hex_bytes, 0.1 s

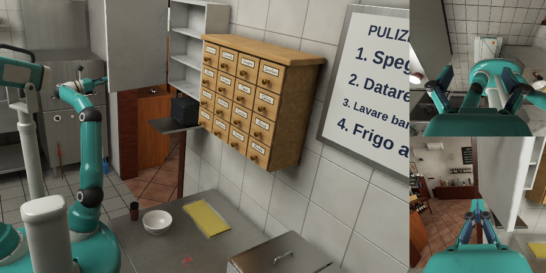R -471 471 1663, 81 -17 56, 57 0 -82, 0. L -950 620 1255, 0 100 0, 84 0 54, 96. Camera 1943, 3 41 91, 100 -8 0

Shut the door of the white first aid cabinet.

7FE84C809800800800FFF800800800800800800000
